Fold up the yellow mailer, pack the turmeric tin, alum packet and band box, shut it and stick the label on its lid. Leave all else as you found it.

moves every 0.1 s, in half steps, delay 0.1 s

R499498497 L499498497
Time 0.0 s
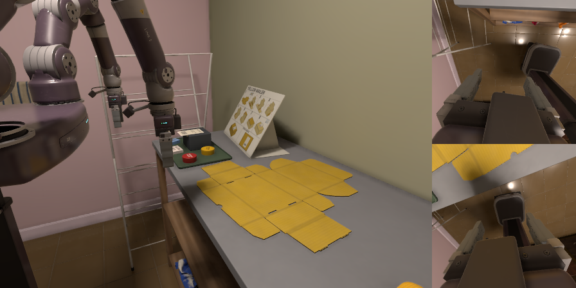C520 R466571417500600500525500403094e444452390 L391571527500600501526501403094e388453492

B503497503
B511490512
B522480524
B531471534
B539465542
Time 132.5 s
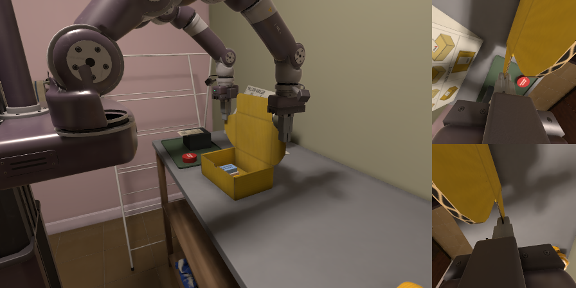C520 R550562426501600500595499531002e502463396 L510561496501600500426501433002e458464471

R476498495501538501500 L485498484501462501500
R477498497501538501500 L486498483500462503500
R477498499500538500500 L488498481500462503500
R479498501500538500500 L488500481500462500500
R479498501501536501500 L488500481500464500500
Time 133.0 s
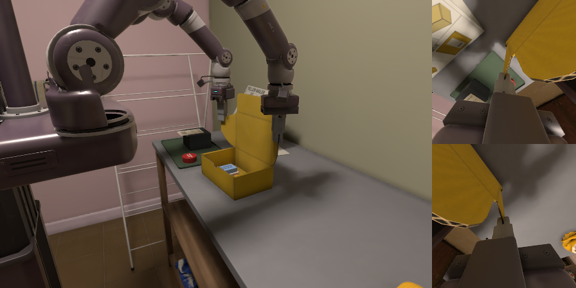C520 R545562425501600500600499495002e499460395 L506561492501600500454501411002e457461469

R477498502501536501500 L489500480500464500500
R477498502500538500500 L491500479500462503500
R477500502499538501500 L491500479500462503500
R477500505500536503500 L491500479499464501500
R476500504501536501500 L491502479500464500500
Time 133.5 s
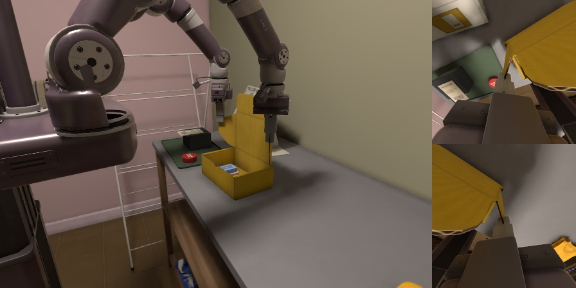C520 R539562426501600500592500461002e496458396 L504561487501600500487500401002e456458466

R476502504500538500500 L493502479500462500500
R479502507501538501500 L493504479499462501500
R479504507501536501500 L495504477497462500500
R480504508501536501500 L495504477497464500500
R480506508503538503500 L496506479497464500500
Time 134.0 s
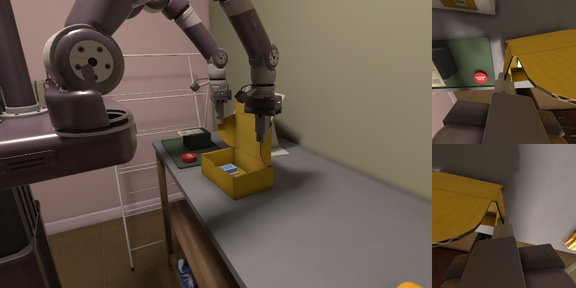C520 R534562428502600502573500432002e493456397 L504561481503600500522500403002e455457463

R479508507504538504500 L496508479496462498500
R479510507504536504500 L496510479494462497500
R477512505506536506500 L495512477493462498500
R477514505508536506500 L494516479492464497500
R472524499515530505507 L486524477489470488507
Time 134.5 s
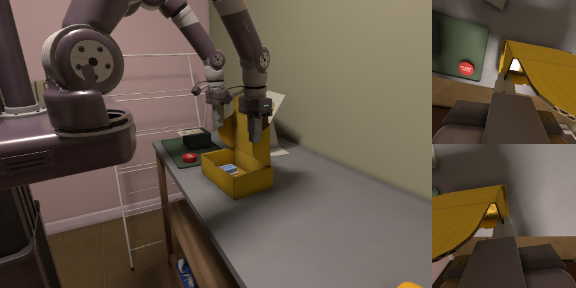C520 R529564431504600508547506412003e491455397 L504563475508600499553495415003e454455461

R468534492523522501500 L477534475489478480500
R469540485526510495500 L472540482491490476500e487502510
R475544480524502491507 L469544488495498474507
R482544478520498489500 L472544496501502477500
R489540480516496485507 L476538501506504478507
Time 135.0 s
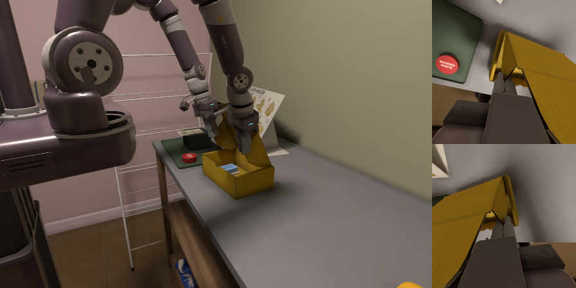C520 R522573428514595529542521412007e485459390 L498572471531595497555480419007e447458460

R492530483510498488500 L480528499505502485500
R493516490504500496507 L487514498502500493507
R497506494
hold
hold
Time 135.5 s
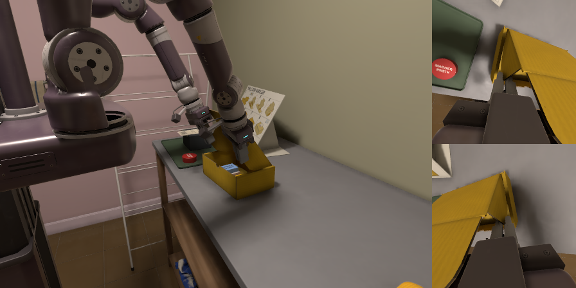C520 R521576426520592533545522413008e479465384 L496576471539592500553478418008e439464457

R500504497500500503509 L499502501497500503509
R500502497500500503512
L499500501
hold
hold
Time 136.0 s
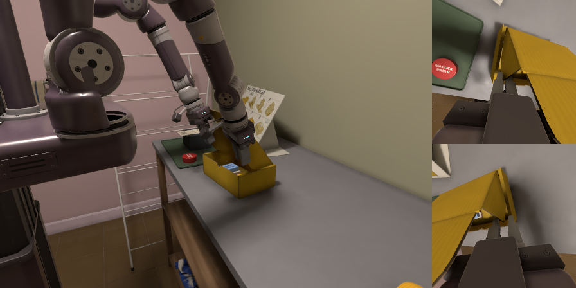C520 R521577426519593533544522413020e479465384 L496576471538593500553478418008e440464458

R494494497
R479480484496494504500
R467466471491486508500
R487460469493476507500
R515458469493468504500
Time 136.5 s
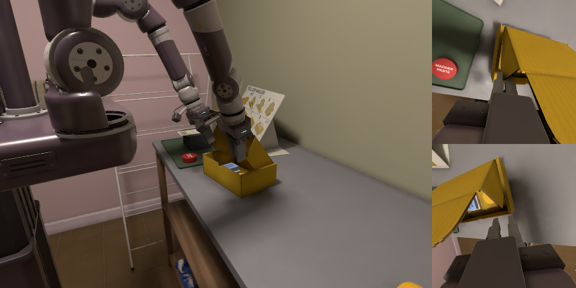C520 R517571421512594531552521417020e480457383 L495576471537593499553478418008e440464458

R530460471494464503500
R536464477496462501497
R534472495499464499500
R529478514500464497497
R529482525502464496500
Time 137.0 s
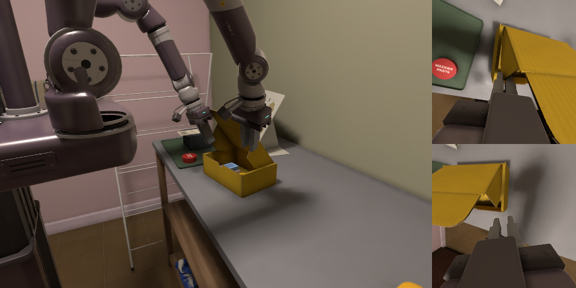C520 R526562418501595531577519439014e486454380 L495576471537593499553478418008e440464458

R529484528502464496497
R528484526502464496500 L499500499
R526482528503464494497
R519484529503466494500
R509488530504466496497
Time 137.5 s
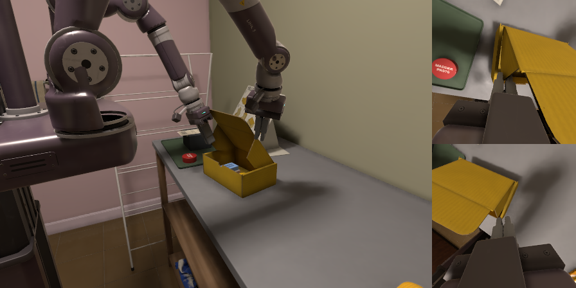C520 R534558426494595531594516469006e491457384 L495576471538593499553478418008e440464458

R493490537507466493500
R479492542510466490500
R472492543510466490500
R469494543510466490500
R469494546510468490500e494496520 L499500499499500499497
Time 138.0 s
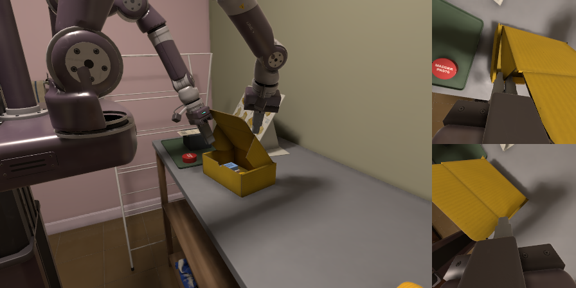C520 R530556437491593535600509502000e490458388 L495576471538593499553478418007e439464458

R466496549509468492500
R462498550510466493500
R469496543512466492500 L499500499
R472496540512468492500
R474502536509470492500 L499498499500500500509
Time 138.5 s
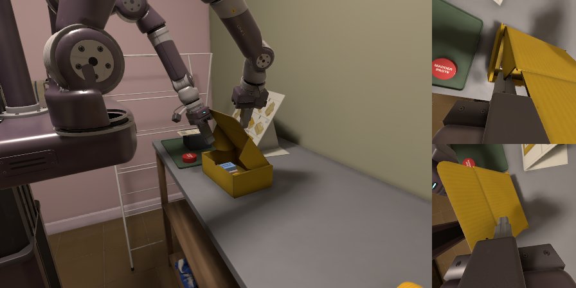C520 R522556450487591539594499534000e487459393 L495576471538593499553478418004e439464458

R481516524506476492500 L499498499500500500500
R488528511504484493500
R496520504503492497500
R497506500
hold
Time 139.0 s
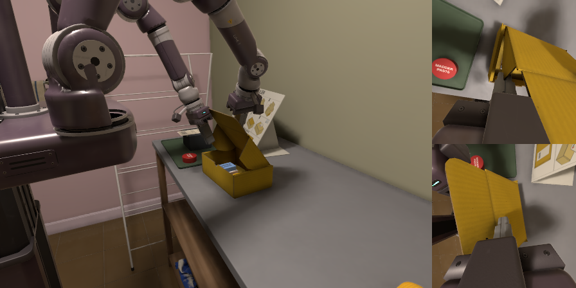C520 R519560454485590540588494546000e487463396 L495576471538593499553478418005e440464458

hold
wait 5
L500500497
hold
hold
hold
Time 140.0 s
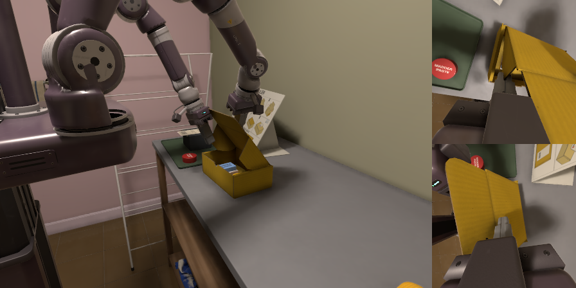C520 R519560453485590540588494546000e487463396 L495576471538593499553478418005e439464457

L499498499500500500515
hold
hold
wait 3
L487490498500504503500
L469476499498514507500
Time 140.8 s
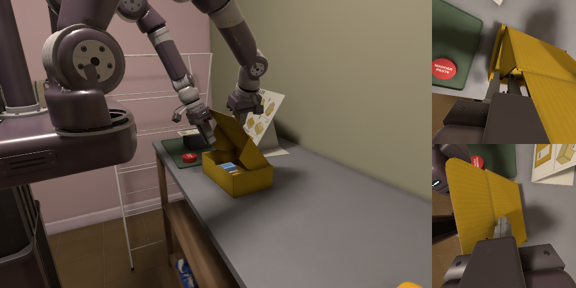C520 R519560453485590540588494546000e487463396 L495576471538593499553478418020e439463458

L460470496498524510497
L465472492503530511500
L473478489507534510496
L479482487508536509500
R500506500 L482482487508536509496
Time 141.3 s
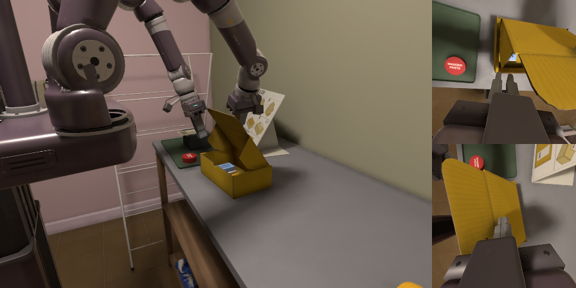C520 R519560453485590540588494546000e487463396 L487569469529596494532484407013e439454459

R498516504500502500500 L482482487508534509500e500484492
R498524507 L482482487508534509500
R497526508501502499500 L483482488510536507500
R497526508501504499500 L485482487510536507492
R500526506 L485484487508536509500
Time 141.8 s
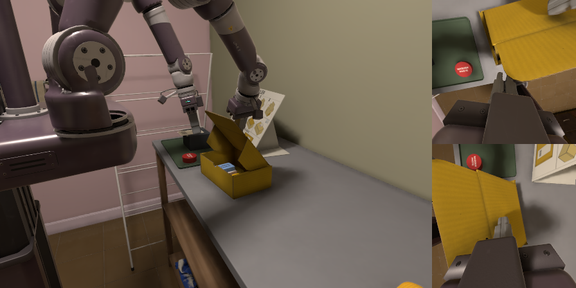C520 R519566455486590541589493545000e488467398 L483565466519598494500494400000e438448456

R503526506 L489484486508534509500
R506528506 L496488482507536507500
R508526506 L503490477506536506500
R510526505 L506492475504536504500
R507520502 L506492475503536503500
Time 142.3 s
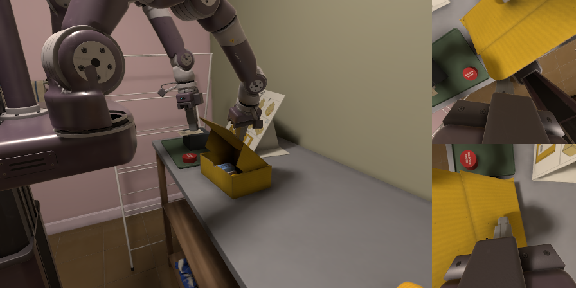C520 R521573457486590541590494544000e491473400 L482561461511599496466500406000e439446452

L509492475503536503500
L511492473504536504500
L509494475504536504500
L509494475504536504500
L509492475504536504500
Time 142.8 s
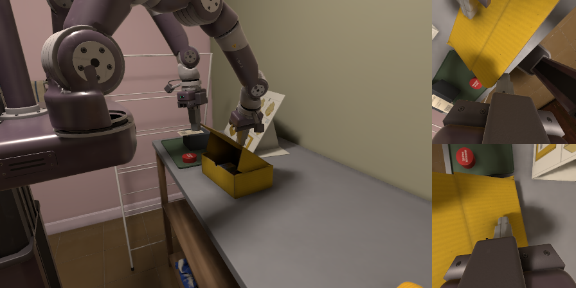C520 R522574457487590541590493544000e492474400 L484560454506600497436501423000e441446448

L506492475503536506500
L506492475503536506500
L506492478503534503500
L506494480503528503500
L503496486501518501500
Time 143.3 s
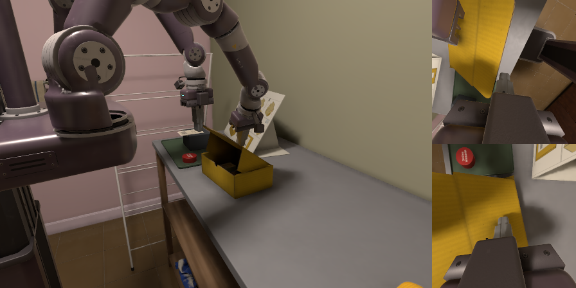C520 R522575457487590541590493544000e492474400 L487558448501600499414500448000e443447444

L500498494500508500500
L499498499
hold
hold
L504512496500496500500
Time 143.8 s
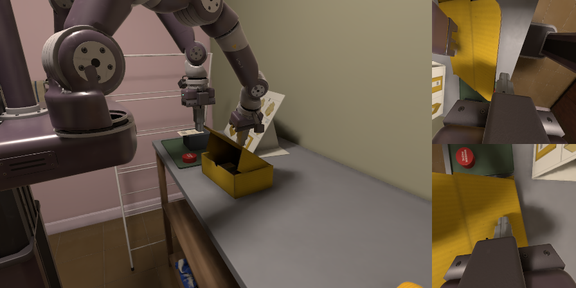C520 R522575457487590541590493544000e492474400 L487558447500600500411500454000e443447444

L510522493500494500500
L510522496
L507518502
L500518500
L494522497
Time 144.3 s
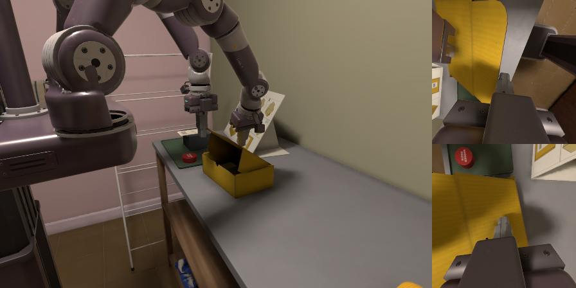C520 R522575457487590541590493544000e492474400 L489563446500600500413500451000e447451444

L490524495
R497498500 L490522495
L493514496
hold
hold
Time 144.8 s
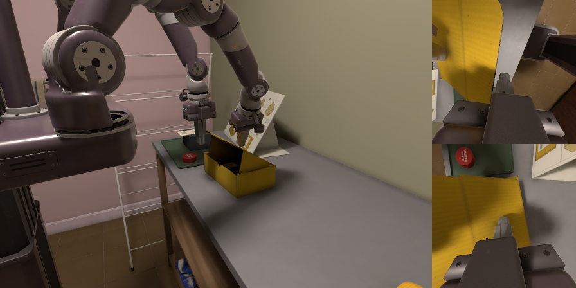C520 R522575457487590541590493544000e492474400 L488568445500600500413500451000e449453443

hold
L499482501
L500466503500502500500
L507468504
L511478506
L508488506
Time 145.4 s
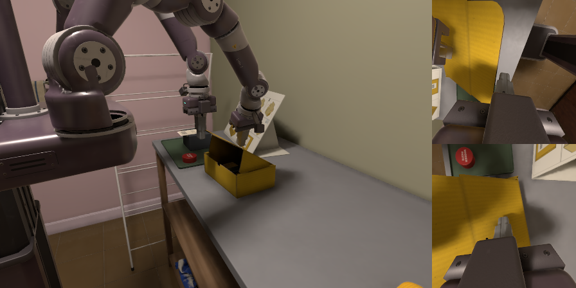C520 R522575457487590541590493544000e492474400 L489563446500600500412500452000e447450444

hold
hold
hold
L499512499
L499524499500502500500
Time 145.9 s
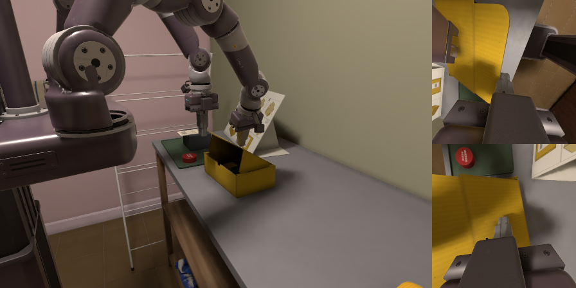C520 R522575457487590541590493544000e492474400 L490563447500600500412500452000e447450444

L494528497
L492524497
L492514497
L496504498
hold
